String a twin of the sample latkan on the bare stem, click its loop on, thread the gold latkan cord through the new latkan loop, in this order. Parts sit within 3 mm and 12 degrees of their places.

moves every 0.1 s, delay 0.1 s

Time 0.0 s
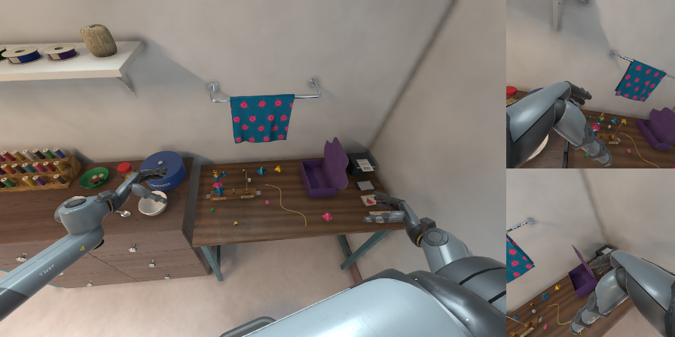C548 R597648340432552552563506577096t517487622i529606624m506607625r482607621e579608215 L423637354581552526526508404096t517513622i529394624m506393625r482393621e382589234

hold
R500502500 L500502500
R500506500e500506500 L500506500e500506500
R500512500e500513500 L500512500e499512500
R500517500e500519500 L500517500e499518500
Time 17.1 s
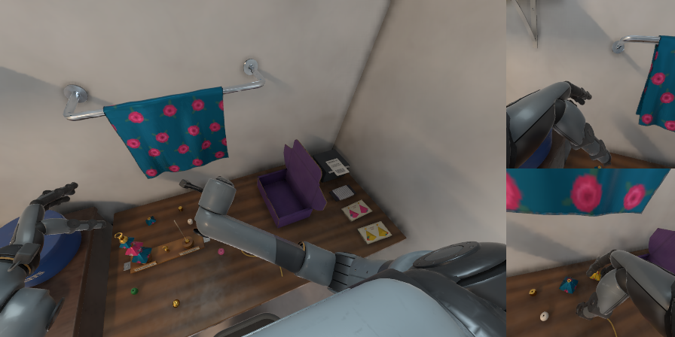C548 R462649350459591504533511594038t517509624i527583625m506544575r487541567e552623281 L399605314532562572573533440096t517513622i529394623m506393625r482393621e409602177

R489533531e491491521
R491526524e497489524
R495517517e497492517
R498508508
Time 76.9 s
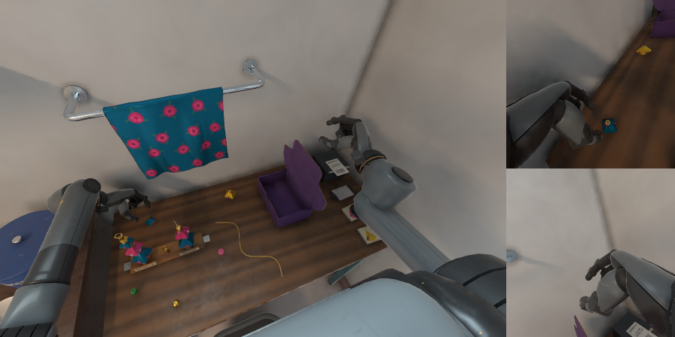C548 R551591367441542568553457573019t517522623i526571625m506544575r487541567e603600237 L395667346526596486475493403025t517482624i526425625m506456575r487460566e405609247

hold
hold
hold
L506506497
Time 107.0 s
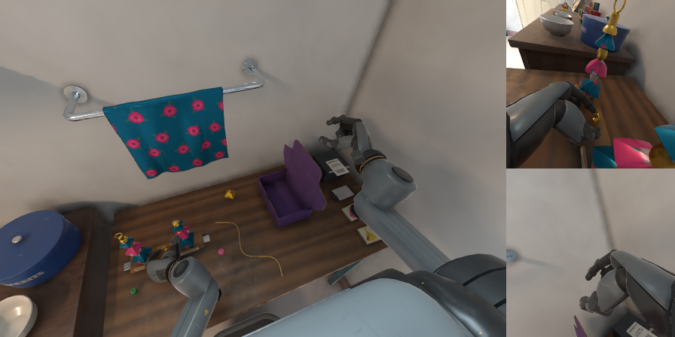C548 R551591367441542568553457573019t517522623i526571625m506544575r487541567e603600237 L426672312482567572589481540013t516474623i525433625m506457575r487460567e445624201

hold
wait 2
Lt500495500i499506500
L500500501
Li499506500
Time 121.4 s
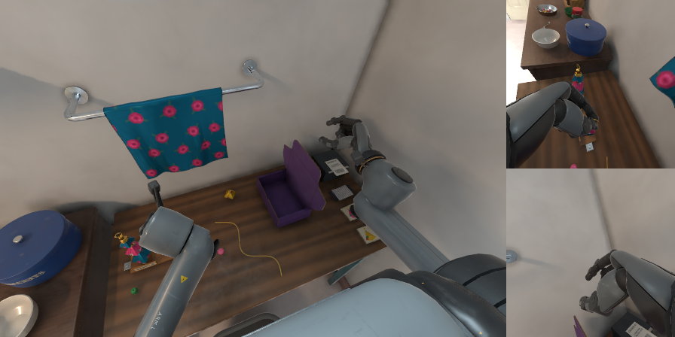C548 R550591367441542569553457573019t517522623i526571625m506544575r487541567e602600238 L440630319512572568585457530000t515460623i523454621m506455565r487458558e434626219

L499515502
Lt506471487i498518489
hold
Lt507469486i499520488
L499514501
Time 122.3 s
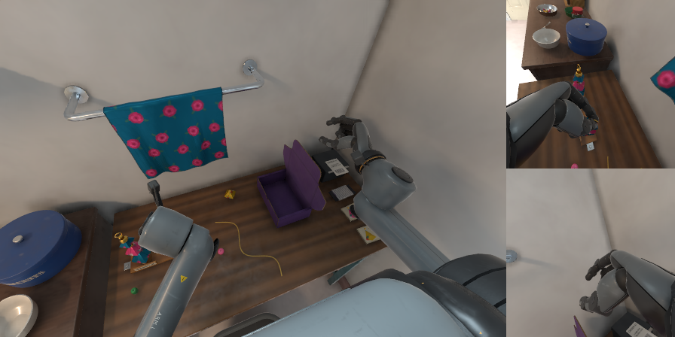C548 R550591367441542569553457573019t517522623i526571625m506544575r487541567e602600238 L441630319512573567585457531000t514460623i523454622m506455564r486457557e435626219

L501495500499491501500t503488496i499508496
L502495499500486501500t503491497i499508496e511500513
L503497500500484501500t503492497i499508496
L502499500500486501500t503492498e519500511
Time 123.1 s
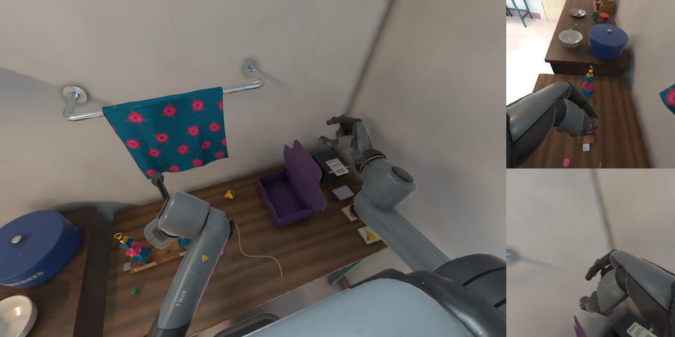C548 R551591367441542568553457573019t517522623i526571625m506544575r487541567e603600237 L441628318494574567574458553000t515458623i524451623m506455563r486457556e445626226

Lt502493498
hold
hold
L500503500
L499506500
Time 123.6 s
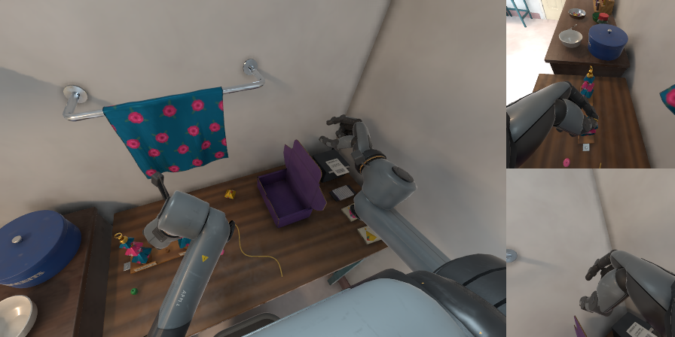C548 R551591367441542568553457573019t517522623i526571625m506544575r487541567e603600237 L441628318494574567574458553000t515459623i524451623m506455563r486457556e445626226

L499505500
hold
hold
Lt501497499i500503499
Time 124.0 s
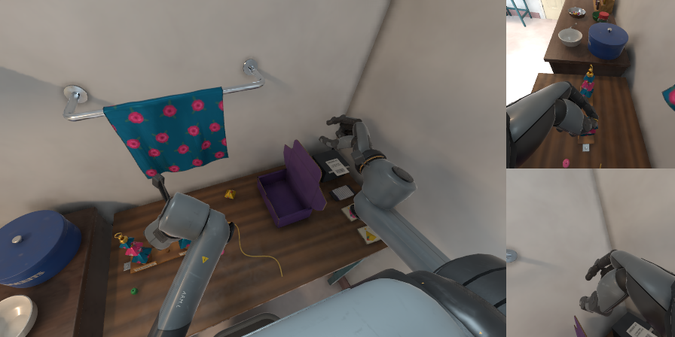C548 R551591367441542568553457573019t517522623i526571625m506544575r487541567e603600237 L441630319494574567574458552000t515459623i524451623m506455563r486457556e445626225

L500501500t500499500i500499500
Lt500501500
Lt500501500i500498500
Lt500502500i500497500
Lt500503500i500496501
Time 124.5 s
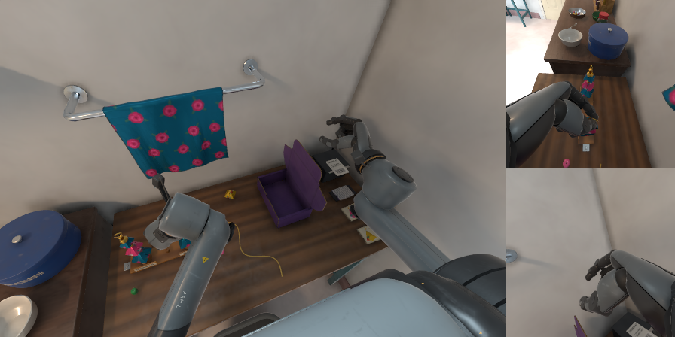C548 R551591367441542569553457573019t517522623i526571625m506544575r487541567e603600237 L441630319494574567574458553000t514461623i524450623m506455563r486457556e445626225

Lt501510500i501488502m500501504r500501504
Lt503516499i502481501m500500506r500501505
Lt502512500i501486501m500500506r500501505
Lt501506500i500493500m500500506r500501505
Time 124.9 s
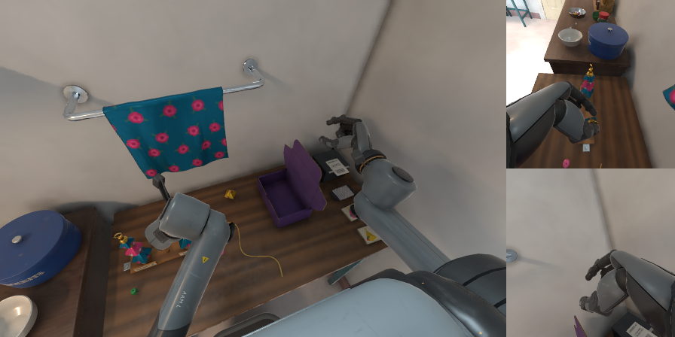C548 R551591367441542568553457573019t517522623i526571625m506544575r487541567e603600237 L441630319494574567574458553004t515469623i525439624m506456567r487458559e445626225

Li500500501m500500505r500501505
Lm500500504r500501504
Lm500500503
Lr500500501
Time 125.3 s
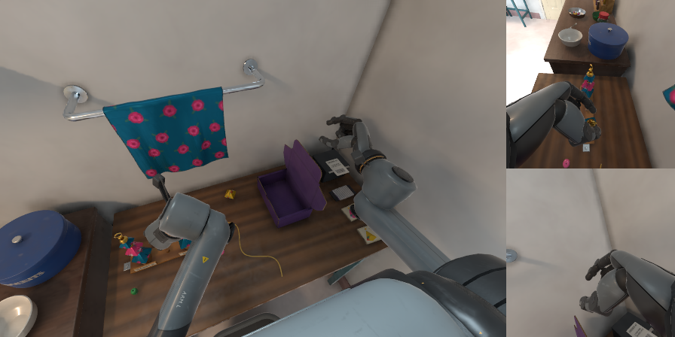C548 R551591367441542568553457573019t517522623i526571625m506544575r487541567e603600237 L441630319494574567574458553014t516475623i525433625m506456574r487460566e445626225

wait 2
Rt500499500i500502500
Rt500492502i501510502
Rt500480502i502521502
Rt501473500i503529499
Rt500474497i502524497
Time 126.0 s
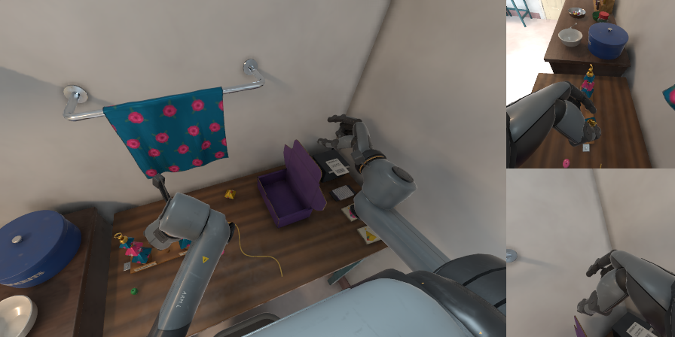C548 R551591367441542568553457573040t516509626i527586627m506544575r487541567e603600237 L441630319494574567574458553014t516475623i525433625m506456575r487459566e445626225

hold
hold
hold
hold
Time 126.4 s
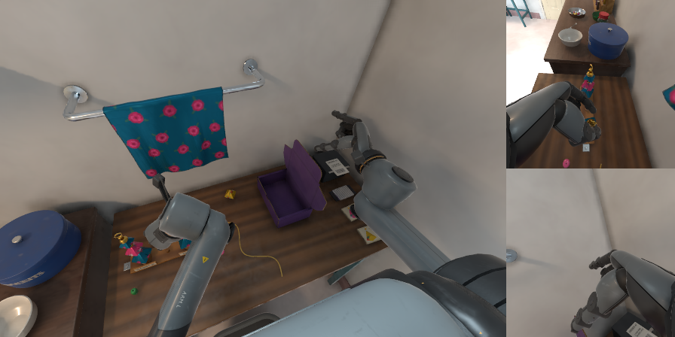C548 R551591367441542568553457573069t516488622i529603624m506544575r487541567e603600237 L441630319494574567574458553014t516475623i525433625m506456575r487459566e445626225

Rt501499500
R496503499499499499500t501504501i500495500 L500497495
R489509497498498496500t500510502i499489501 L501493488
R481516494496496493500t500513501i499490500 L501492483501502502500e501500485
R472523491494495491500t500512501i499492499 L499492483502506506500
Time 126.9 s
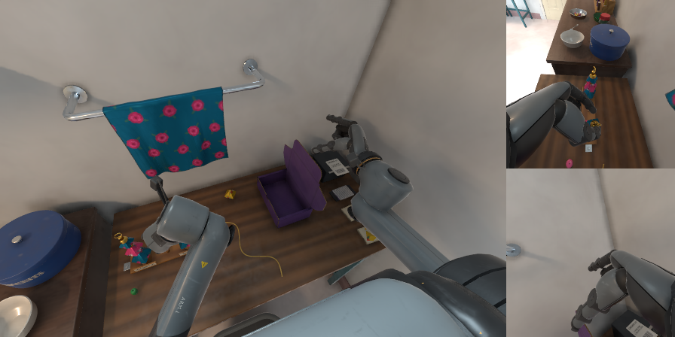C548 R547594366441546566550456575060t517493623i528595626m506544575r487541567e603600238 L442628315494574567574458552014t516475623i525433625m506456575r487459566e445626223

R466528490493494489500i499493493 L498495486502509509500
R463531490493493488500i499490487e512491522 L496498492502512510500
R464531491493492488500t500501496i500489485 L495500498503513511500
R464532491492492488500t500505491i499490489 L496501499504513512500e483496478
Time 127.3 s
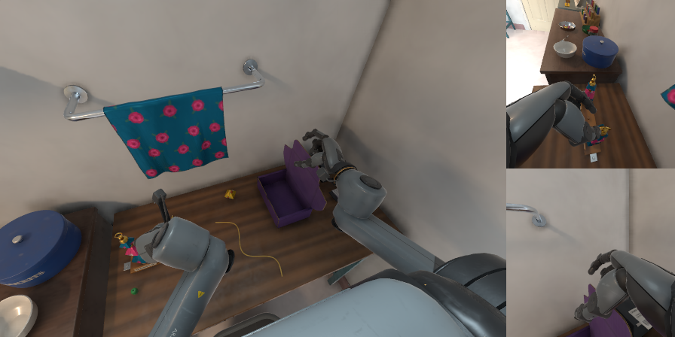C548 R535605362443559557538457582044t517503624i527584620m506544575r487541567e607597244 L441626311495571570584466541014t516475623i525433625m506456575r487459566e439626215

R464533490492492488500t500511484i499490495 L496502499504513512500e491495474
R465532489492493488500t500511486i499490499 L496501498504513511500e491494474
R464532489492493487500t500510491i499488500 L495501498504513511500e485493476
R464533490492493487500t500510497i500495500 L494502499503513512500
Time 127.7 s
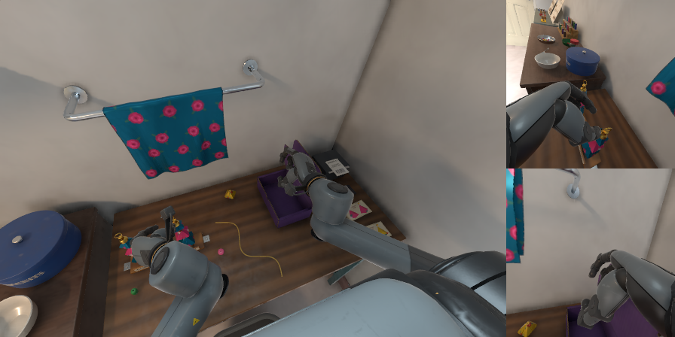C548 R519620357450575544520461590027t517514611i526571609m506544575r487541567e608596258 L439626310497567575596480522014t516475623i525433625m506456575r487459566e432624205

R464534491492492488500t500511499i500495500 L494502500503513512500
R464533491492492488500t500510500 L494502501504513511500
R465534491492493488500i500499500 L495502501504513511500
R466534490492493488500t500497500i500497499m500500499r500500499e474515528 L495502501504513512500
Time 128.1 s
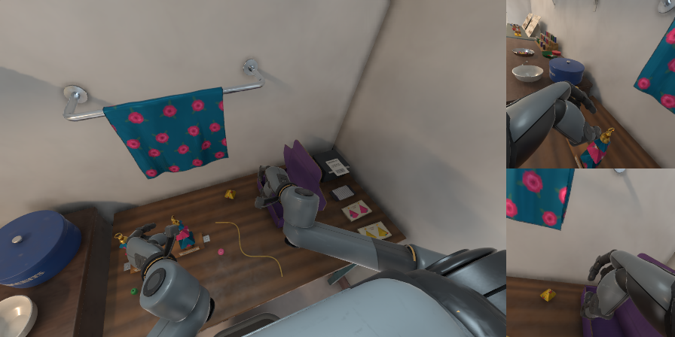C548 R502637351463589528502470595010t517527608i525563609m506544575r487541567e602602272 L437627310501562578600500500014t516475623i525433625m506456575r487459566e422620198

R466534490492492488500t500497500i500499500m500500501r500499500 L495502501504513512500
R465535491492492488500t500502500m500500501 L495502502504514512500
R465536491492493488500t500504500m500500501 L495502502503514511500
R465536491492493488500t500505500 L494502502503513511500
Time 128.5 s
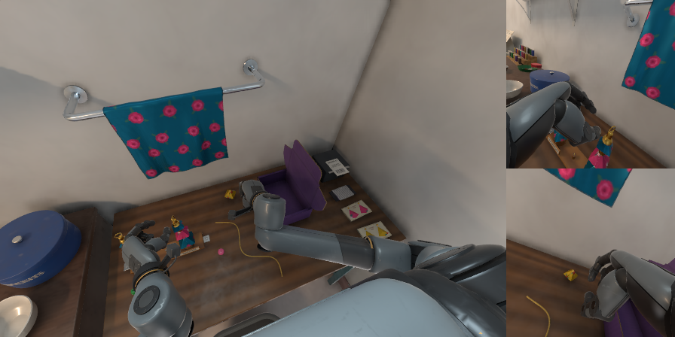C548 R487653347478597514486482597009t517527608i525562609m506544575r487540567e589609283 L435628311506558581596518480014t516475623i525433625m506456575r487459566e410613194

R466534491492493489500t500501499i500498499m500500499 L495502503504512512500e474480500
R468533491493493489500t500501500i500501500 L496502504504513512500e475480502
R474527493494494491500t500500499i500499499 L496502505504513511500e478481502
R482519495496496494500t500501500i500501500 L496502505504513511500
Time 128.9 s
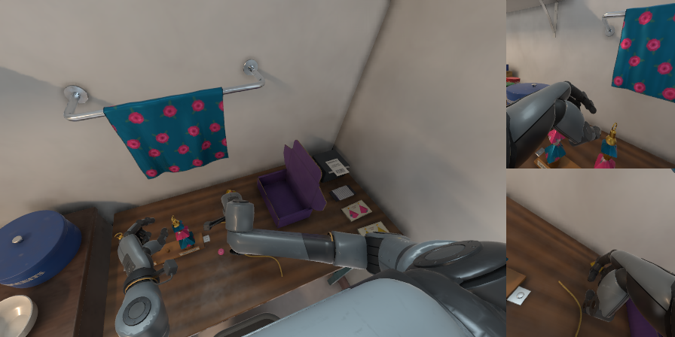C548 R475667343493600504475495597006t517530607i525561609m506544575r487540567e572615290 L434629312510556582587534466014t516475623i525433625m506456575r487459566e399604193

R490511497498498497500 L496502506504513512500
R496505498 L497502506504513512500
R499500500500500500500 L498502506503512511500
L498502506502511511500
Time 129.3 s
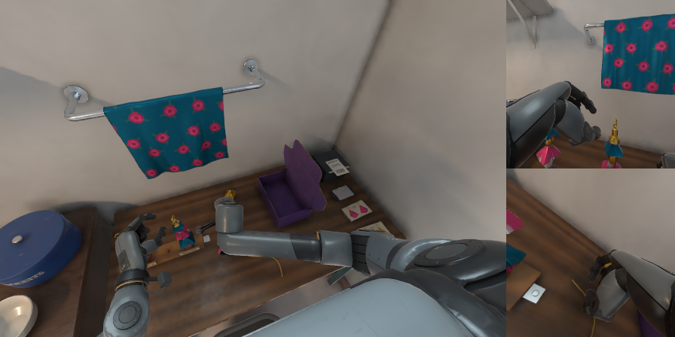C548 R470672341499600500471500596006t517530607i525562608m506544575r487540567e565616292 L432629315517553583572551453014t516475623i525433625m506456575r487459566e391597195

L498501505502509508500
hold
hold
hold
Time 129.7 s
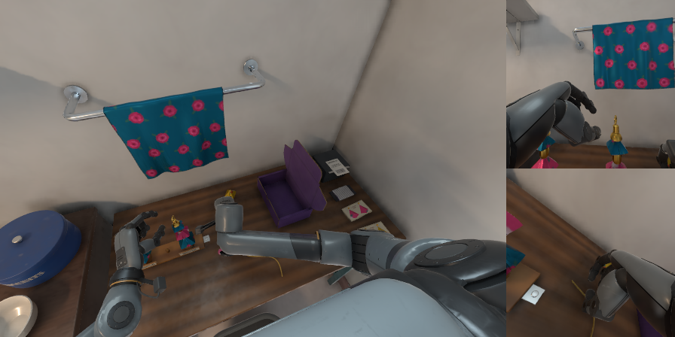C548 R470672341499600500472500596006t518531607i525562608m506544575r487540567e565616292 L432630317521553582559560446014t516475623i525433625m506456575r487459566e387593197

hold
R500507500
R499514500
R499516499e497501501
